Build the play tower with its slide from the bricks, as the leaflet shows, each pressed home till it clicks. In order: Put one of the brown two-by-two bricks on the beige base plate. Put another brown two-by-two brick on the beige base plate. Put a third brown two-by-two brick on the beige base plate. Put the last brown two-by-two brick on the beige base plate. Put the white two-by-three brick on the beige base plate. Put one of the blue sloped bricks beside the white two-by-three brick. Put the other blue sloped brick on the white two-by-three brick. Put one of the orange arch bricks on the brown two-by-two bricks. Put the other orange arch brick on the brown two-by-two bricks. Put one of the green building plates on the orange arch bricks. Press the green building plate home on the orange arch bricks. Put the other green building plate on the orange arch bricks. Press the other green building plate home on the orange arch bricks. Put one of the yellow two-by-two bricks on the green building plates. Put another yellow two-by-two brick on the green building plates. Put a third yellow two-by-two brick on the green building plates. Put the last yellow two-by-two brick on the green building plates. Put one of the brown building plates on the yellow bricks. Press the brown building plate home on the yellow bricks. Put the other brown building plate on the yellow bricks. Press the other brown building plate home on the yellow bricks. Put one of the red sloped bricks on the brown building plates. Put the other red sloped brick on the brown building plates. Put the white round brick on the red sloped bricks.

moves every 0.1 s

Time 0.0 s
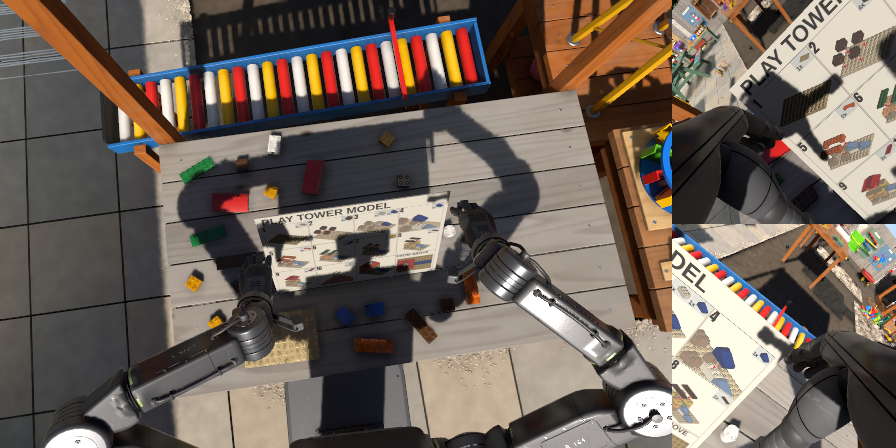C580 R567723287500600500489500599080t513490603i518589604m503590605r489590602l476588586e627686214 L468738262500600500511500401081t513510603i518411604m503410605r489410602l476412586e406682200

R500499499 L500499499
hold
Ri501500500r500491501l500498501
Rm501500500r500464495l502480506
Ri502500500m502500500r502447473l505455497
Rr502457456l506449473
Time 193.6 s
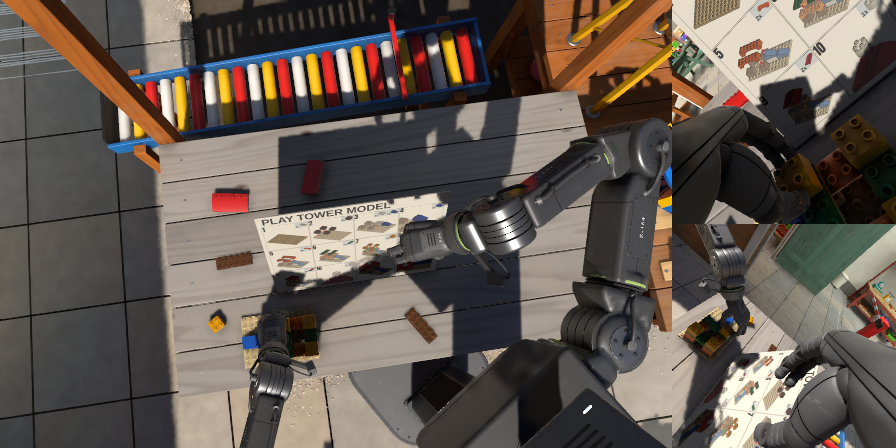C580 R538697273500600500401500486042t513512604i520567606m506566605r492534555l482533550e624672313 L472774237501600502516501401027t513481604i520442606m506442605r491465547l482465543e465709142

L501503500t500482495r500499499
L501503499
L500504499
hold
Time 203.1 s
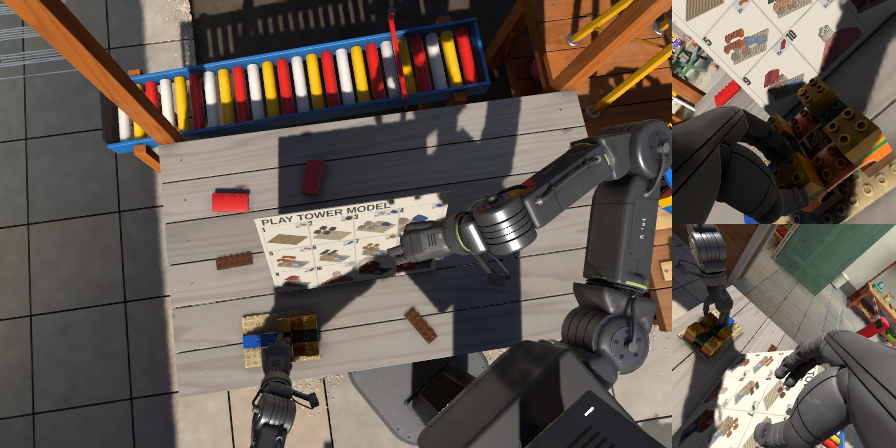C580 R538697273500600500401500486042t513512604i520567606m506566605r492534555l482533550e624672313 L474777221501600501512501401025t512480604i520443605m506443604r491464547l481465543e467700131

L501499499t504466486i498518494m499516494
L501498499t501487497i499506498m499506498
Lt500501500i500499500m500499500
Lt500501500i500499500
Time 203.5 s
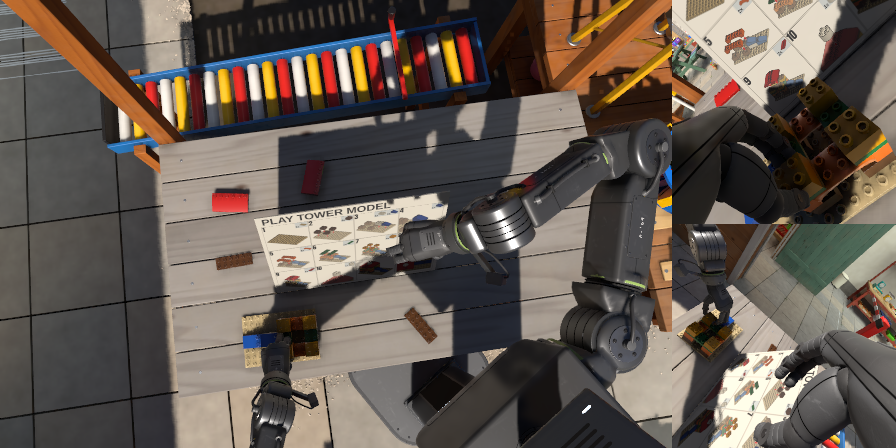C580 R538697273500600500401500486042t513512604i520567606m506566605r492534555l482533550e624672313 L474776221501600501512500401028t513482604i520441605m506441605r491464547l481465543e467700131

Lt500501500i500499500m500499500
Lt500501500i500498500m500498500
Lt500506500i500495500m500495500r500501501l500500501
Lt500508500i500492500m500491500r500500503
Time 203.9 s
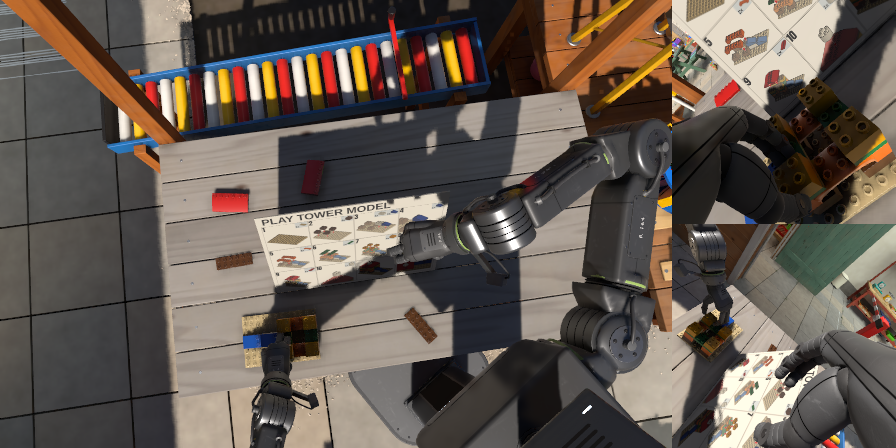C580 R538697273500600500401500486042t513512604i520567606m506566605r492534555l482533550e624672313 L474776221501600501511501401036t512486605i520437605m506437605r491464548l481465543e467700131

Lt500505500i500495500m500494500r500501504l501502504
Lt500501500m500498500l501502505
Lr500502504
Lr500501504
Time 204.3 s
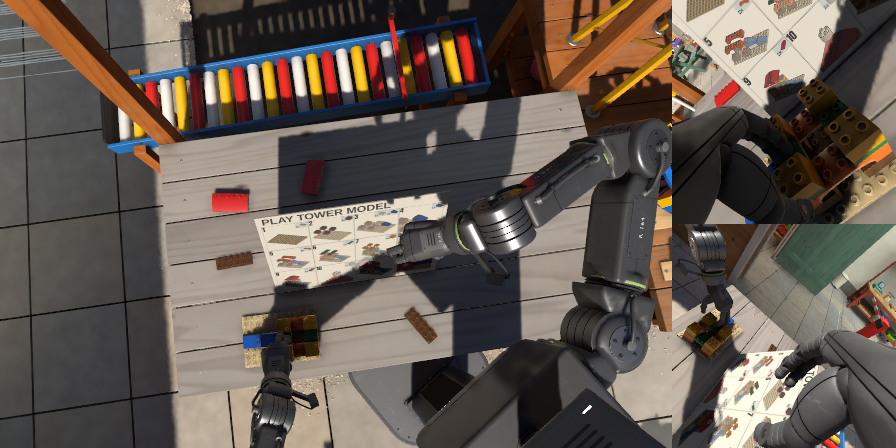C580 R538697273500600500401500486042t513512604i520567606m506566605r492534555l482533550e624672313 L474776221501600501511501401043t512489605i520433605m506433605r492466553l482467548e467700131

L501499500t500499500r500501503l500500501
L501495500l500500501
L501489500r500500501l500500501
L501478499
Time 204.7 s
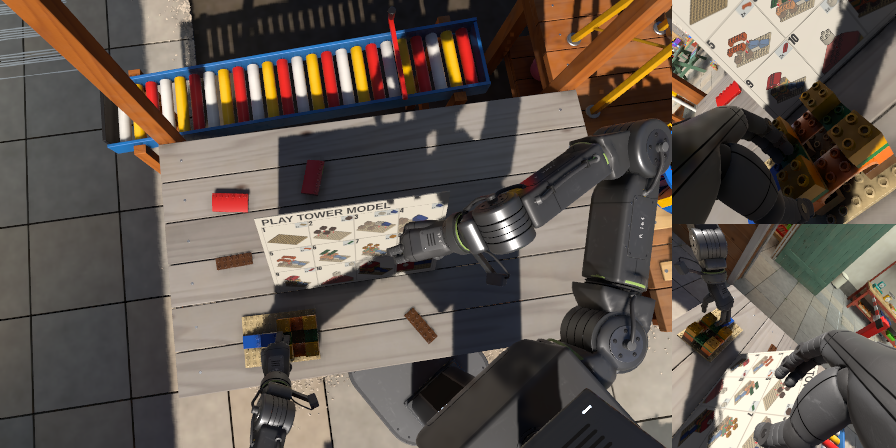C580 R538697273500600500401500486042t513512604i520567606m506566605r492534555l482533550e624672313 L474774221501600501511501401042t512488605i520433605m506433605r492466555l482467549e467699130

L501470499l501500501
L501476499
L501487500
hold
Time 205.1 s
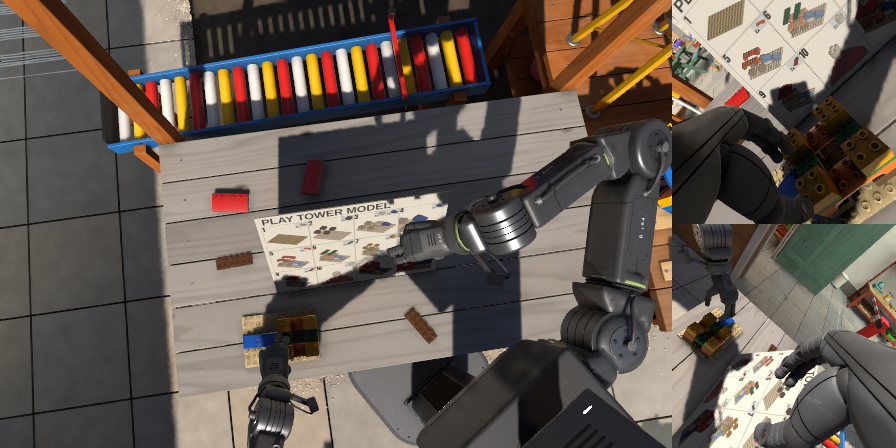C580 R538697273500600500401500486042t513512604i520567606m506566605r492534555l482533550e624672313 L474767221501600501511501401042t512488605i520433605m506433605r492466555l482467550e467695129

hold
hold
Lt500501500i500499500m499501500
Lt500505501i498493501m499509497
Lt500513501i496485501m499524482
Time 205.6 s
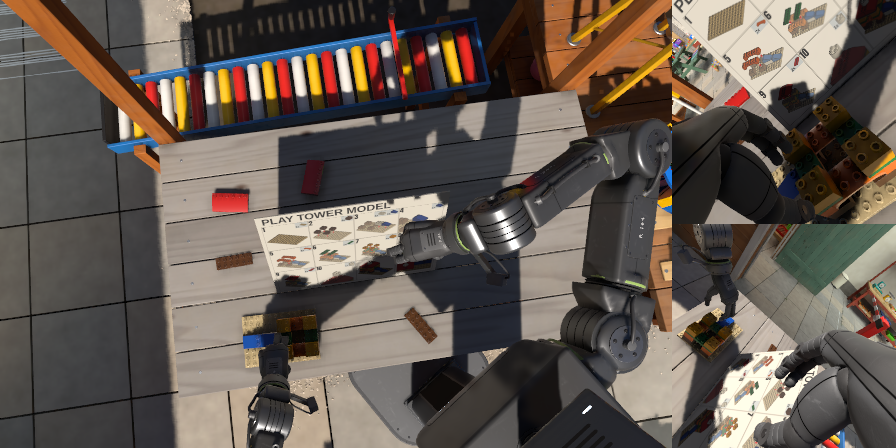C580 R538697273500600500401500486042t513512604i520567606m506566605r492534555l482533550e624672313 L474767221501600501511501401045t512491605i519429606m505439603r492466555l482467550e467695129

Lt500518499i495481499m500528466
Lt501517498i495486497m500517468
Lm500507479
Lt500505499m501502492
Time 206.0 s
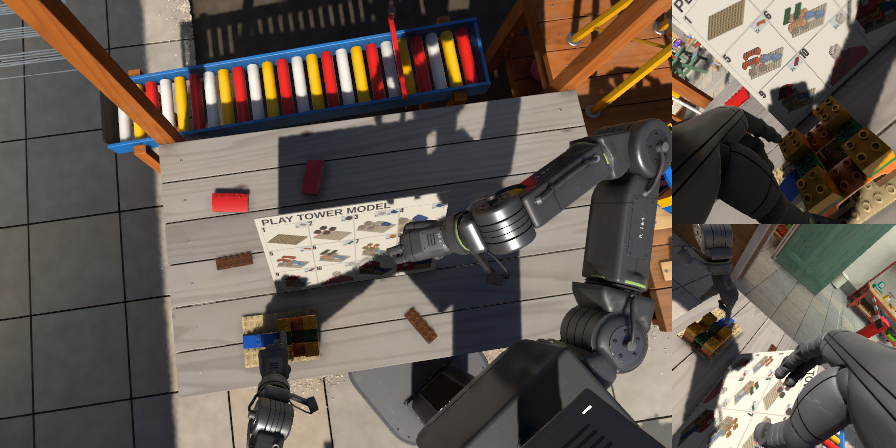C580 R538697273500600500401500486042t513512604i520567606m506566605r492534555l482533550e624672313 L474767221501600501511501401060t513510603i513412604m505463567r492466555l482467550e467695129

Lm500501495
Lm500500496
L497501505t500495501i499510499
L491504515t500491500i499516491
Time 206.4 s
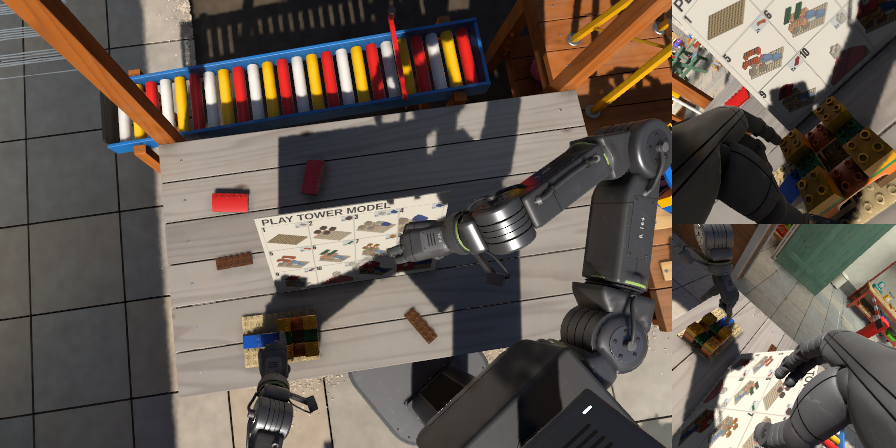C580 R538697273500600500401500486042t513512604i520567606m506566605r492534555l482533550e624672313 L474767222501600501511501401054t513508604i513418604m505464563r492466555l482467550e467695129

L483507527500499501500t500488495i500516487
L477510537t500487489i501511489e490525531
L472512543500498501500t500489487i500503495
L470513548t500493494
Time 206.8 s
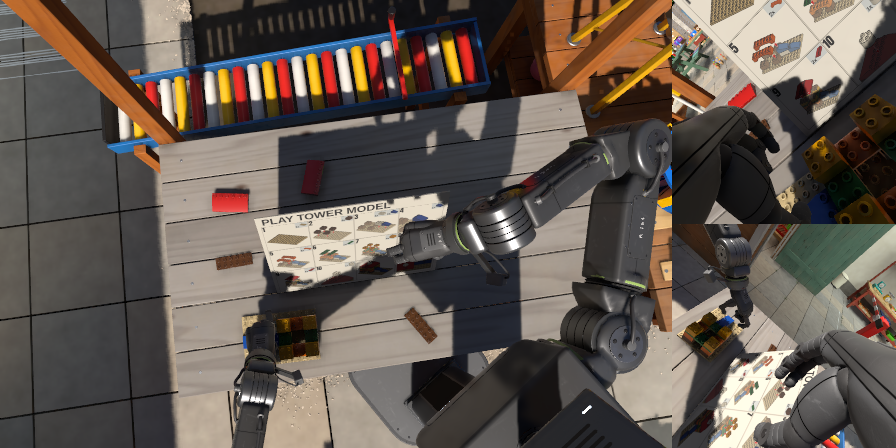C580 R538697273500600500401500486042t513512604i520567606m506566605r492534555l482533550e624672313 L465771235501600500513500401031t513492593i513432591m505464562r492466555l482467550e464703139

L469513550500498501500t500493500i501508498m500500499r500500499l500500499
L468513551t500501500i500502500m501500500r500500501l500500501
L467513551500498501500t500497498i500504500r500499500l500500501
L467514551500498501500t501487494i502510497m500500498r500500498l500500499
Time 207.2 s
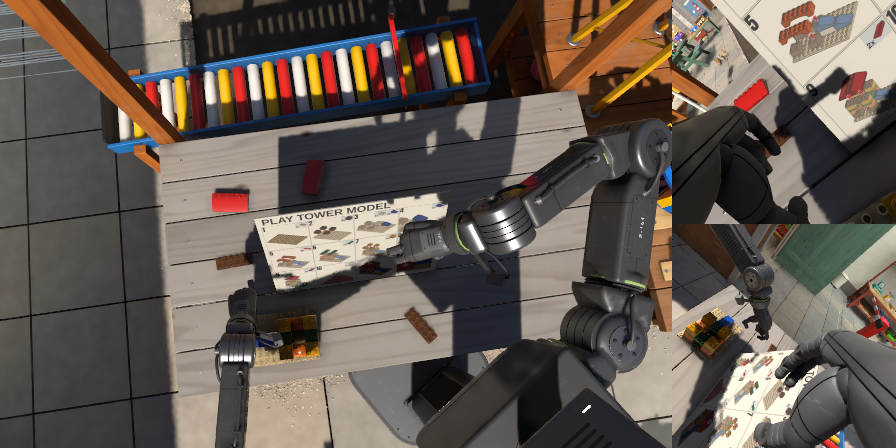C580 R538697273500600500401500486042t513512604i520567606m506566605r492534555l482533550e624672313 L453776253501600500515500401025t513488592i513436591m506464562r492466555l482467550e462713156

L469513549501498501500t500499498i500498500m499500500r500501500l500501500
L471512546501498502500r500500501l500501500
L474510541501498502500m500500501r500500501l500500501e506507550
L477509535
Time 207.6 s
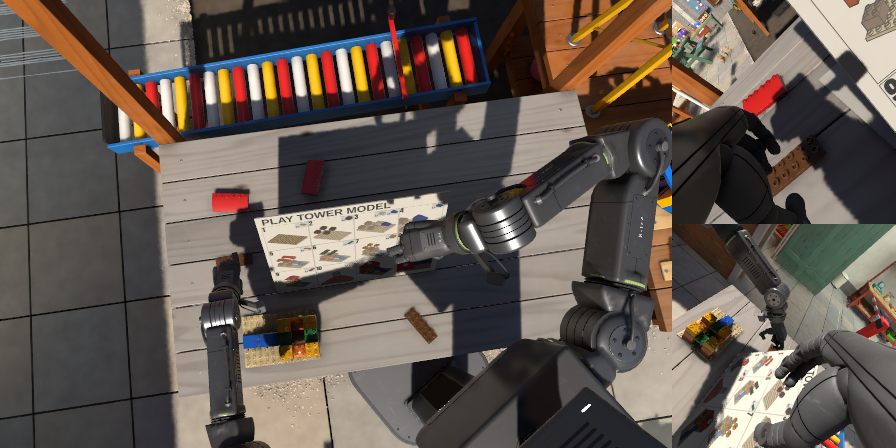C580 R538697273500600500401500486042t513512604i520567606m506566605r492534555l482533550e624672313 L443781270501600500516500401026t513488591i513434591m505464562r492466556l482468550e463717175

L481508529
L486509522500499501500
L491508514
L495504507
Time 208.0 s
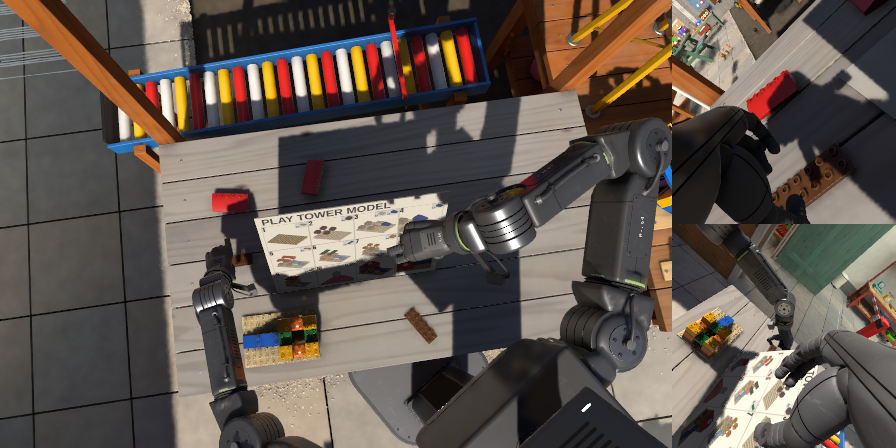C580 R538697273500600500401500486042t513512604i520567606m506566605r492534555l482533550e624672313 L438784277501600500517500402027t513488591i513434591m505464562r492466556l482467550e466719187

hold
hold
hold
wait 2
L501510498500499500500
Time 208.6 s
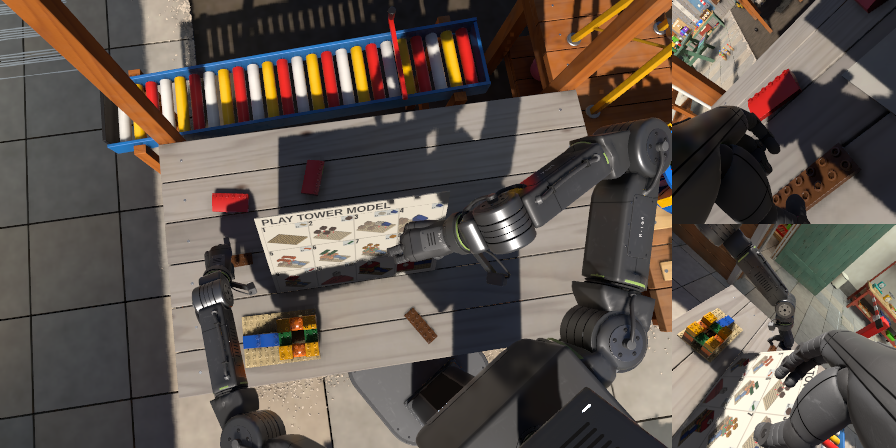C580 R538697273500600500401500486042t513512604i520567606m506566605r492534555l482533550e624672313 L437784278500600500517500402027t513488591i513434591m505464562r492466556l482467550e466719188

L501520498
L501526499
L501523499t500497500i500503501
L501517499t500495500i500505501
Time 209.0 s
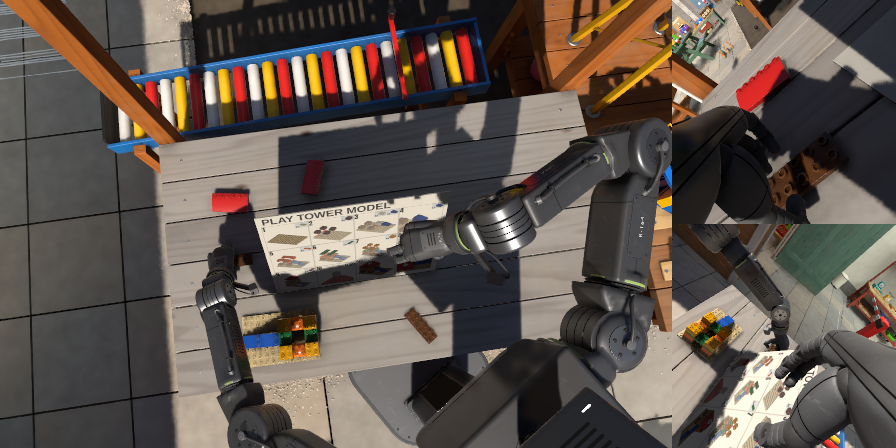C580 R538697273500600500401500486042t513512604i520567606m506566605r492534555l482533550e624672313 L437792277500600500518500402026t513488591i513434591m505464562r492466556l482467550e469722191

L501510499i500505500
L501504499t501497500i501505500
Li501505500
Li501505500
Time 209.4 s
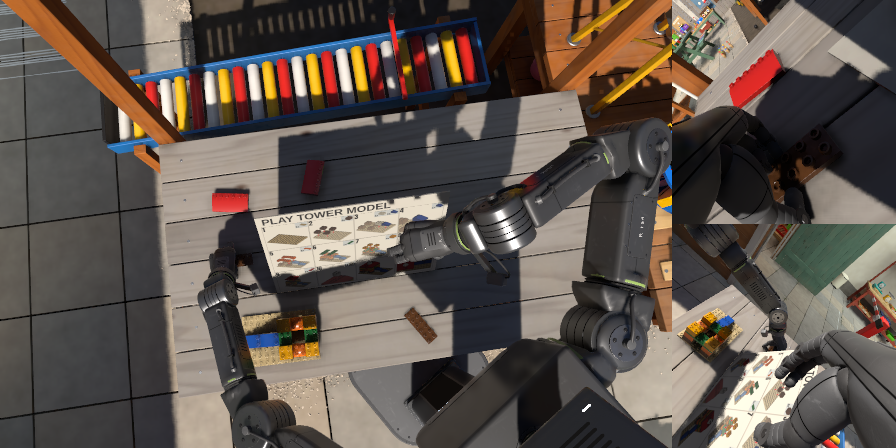C580 R538697273500600500401500486042t513512604i520567606m506566605r492534555l482533550e624672313 L437795277500600500518500402018t514483591i514440592m505464562r492466556l482467550e470723192

L501500499t500501500i500501500
Lt499499499i500502499r500500499l500500499
Lt500495498i501504498m500500498r500500498l501500498
L501498498t500494498i501505498m500500497r500500497
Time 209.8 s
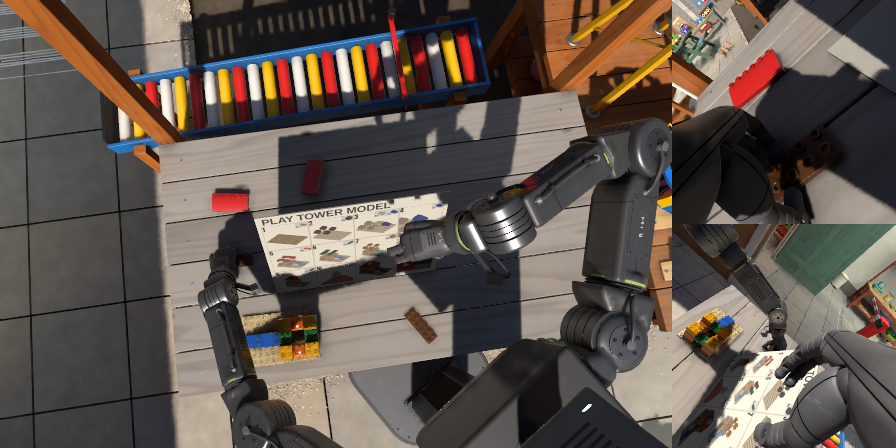C580 R538697273500600500401500486042t513512604i520567606m506566605r492534555l482533550e624672313 L437795277500600500518500402017t514482590i515442591m505463561r492466554l482467549e471723192

L503488494500500501500l501500498
L505477488t501494499i501508498m500500497r500500498l501500498
L510469476499501501500r500500498
L516467466498502499500t500494498m500500497r500500498l500500498e481482454
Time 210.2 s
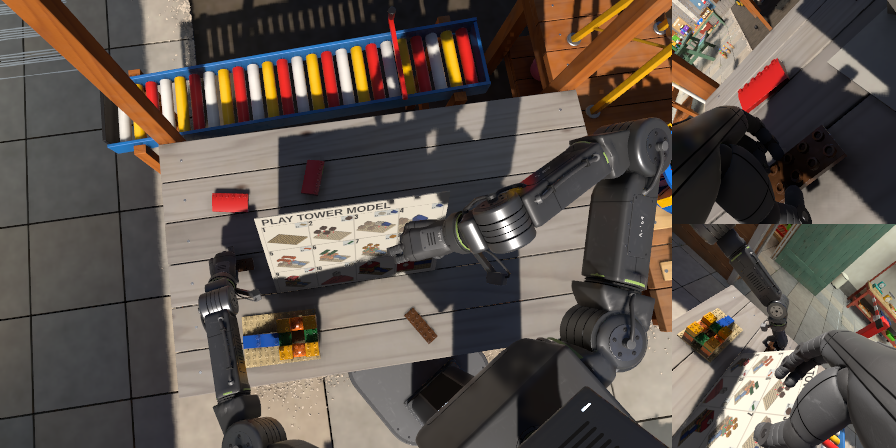C580 R538697273500600500401500486042t513512604i520567606m506566605r492534555l482533550e624672313 L439787272499600499518499402016t515482591i515442592m505463558r492466552l483467547e467721185

L521467457r500500498l500500498
L526467453498502498500
L532469453498502497500m500500498r500500498l500500498
L539471456498503496500
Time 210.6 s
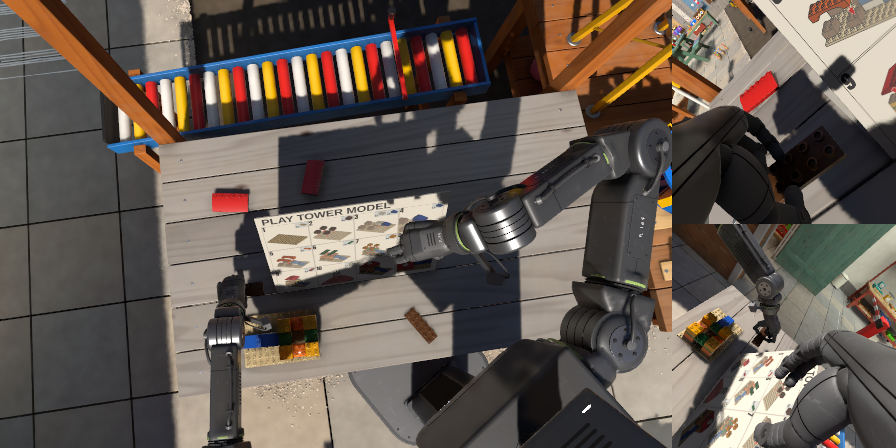C580 R538697273500600500401500486042t513512604i520567606m506566605r492534555l482533550e624672313 L449776257500600497516497401016t514482591i515442592m505463555r492467549l482467544e462714165

L545475461498502495500
L549480465498502495500m500499498r500499499l500499499
L550486470498502495500
L549492474
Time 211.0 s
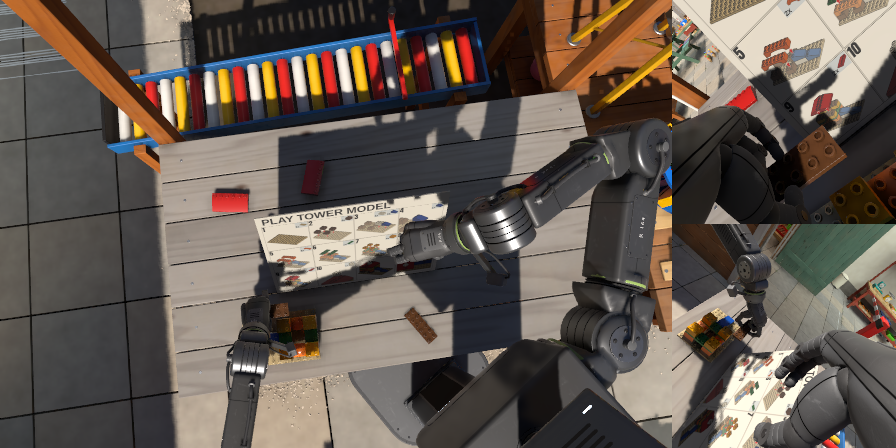C580 R538697273500600500401500486042t513512604i520567606m506566605r492534555l482533550e624672313 L466770245505600495513495401017t514482591i515442592m505462553r492466548l482466543e462709151

L544498478499501496500
L538501482499501497500r499499499l500499500
L530506487
L521510492
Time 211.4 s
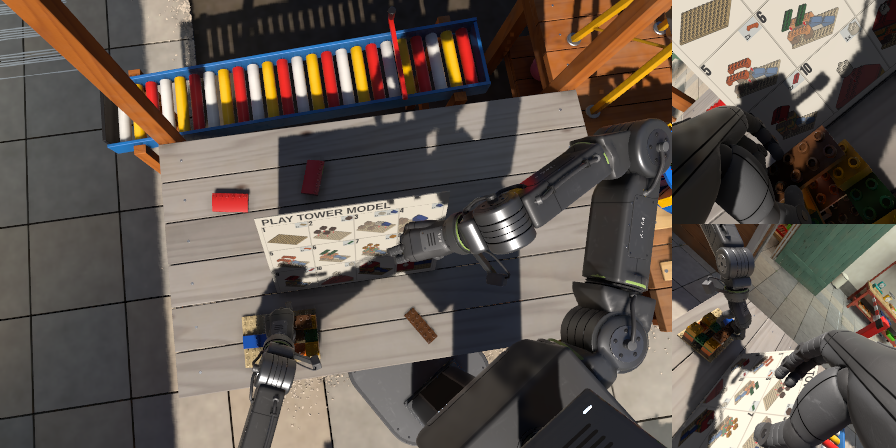C580 R538697273500600500401500486042t513512604i520567606m506566605r492534555l482533550e624672313 L478770239507600495512494401017t514482591i515442592m505462553r491465548l482466543e463709146

L512508496
L506504498500500499500
hold
hold
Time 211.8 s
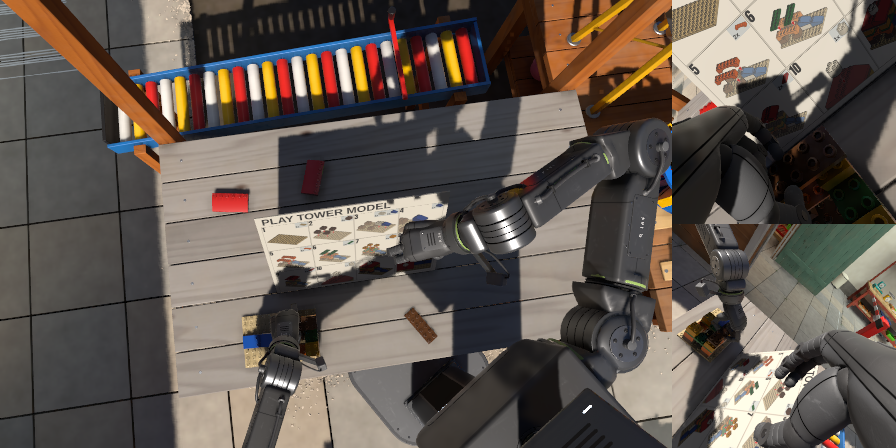C580 R538697273500600500401500486042t513512604i520567606m506566605r492534555l482533550e624672313 L481772238508599494512493401017t514482591i515442592m505462553r491465547l482465543e464710146

hold
L499503499497500500500
L498506499495500501500
L498506500e498501508
L499505500
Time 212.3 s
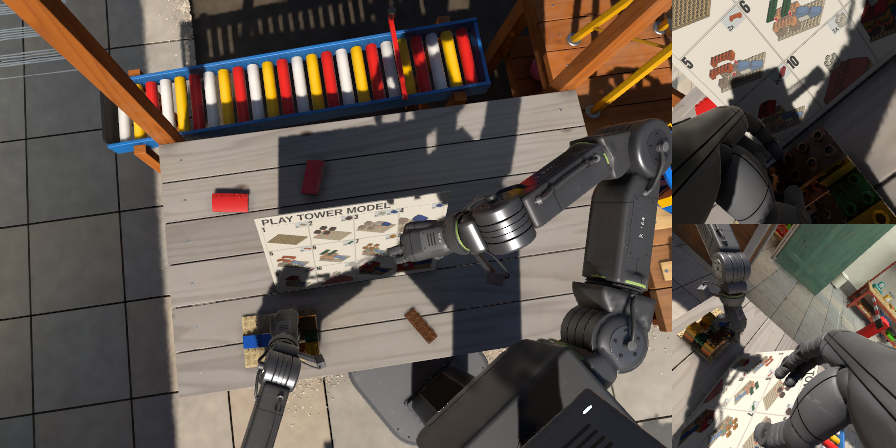C580 R538697273500600500401500486042t513512604i520567606m506566605r492534555l482533550e624672313 L480774238508599490512489401017t514482591i515442592m505462553r491465547l482465543e463711148

L500503499
L501503499
L501503499
L501504500
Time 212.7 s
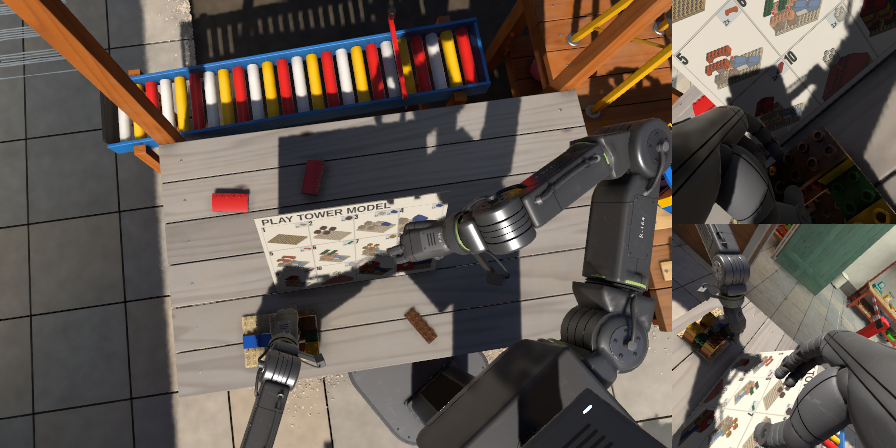C580 R538697273500600500401500486042t513512604i520567606m506566605r492534555l482533550e624672313 L480775238508599490512489401017t514482591i515442592m505462553r491465547l482465543e463711148

hold
hold
hold
Lt500497499i500504499
Lt500500501i500501500
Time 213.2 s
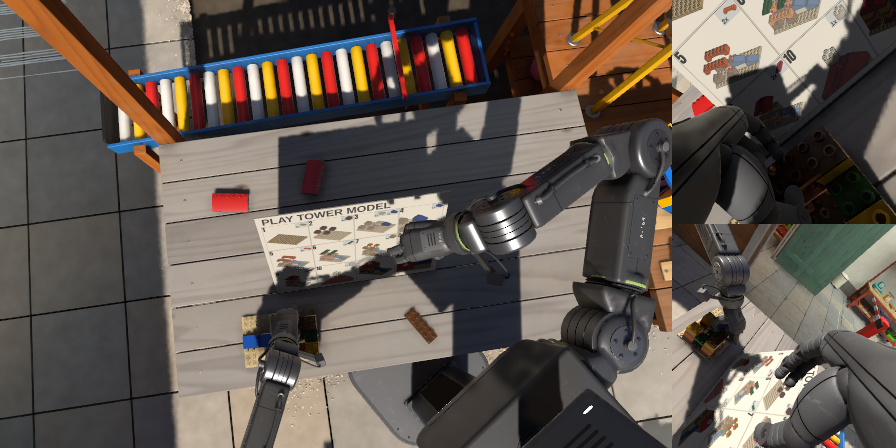C580 R538697273500600500401500486042t513512604i520567606m506566605r492534555l482533550e624672313 L480776238508599490512489401017t514482591i514442592m505462553r491465547l482465543e463711148

Lt500501500i500499500
Lt500502500i500498500
Lt500503500i500497500
Lt500504500i500497500
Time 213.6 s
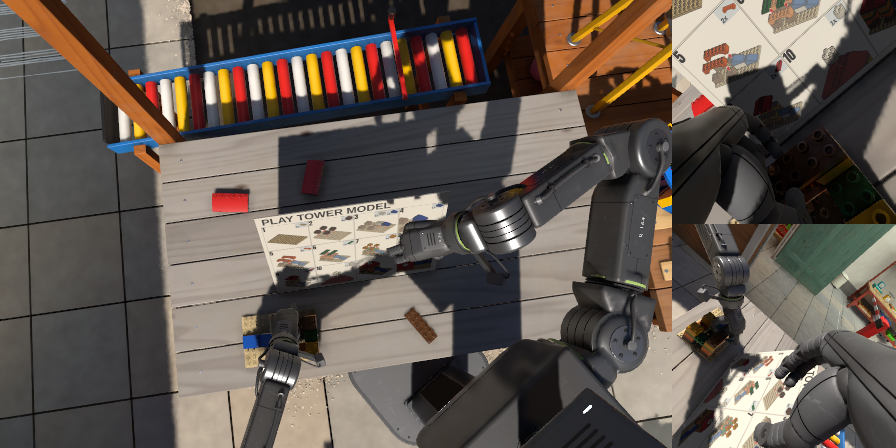C580 R538697273500600500401500486042t513512604i520567606m506566605r492534555l482533550e624672313 L480776238508599490512489401020t514484591i514440592m505462553r491465547l482465543e463711148

L501500499t499507500i499493500m500501503r500501502l500500501
Lt499504499m500501506r500501505l501502503
Lt499501499m500501506l501502504
Lm500500505l500501502
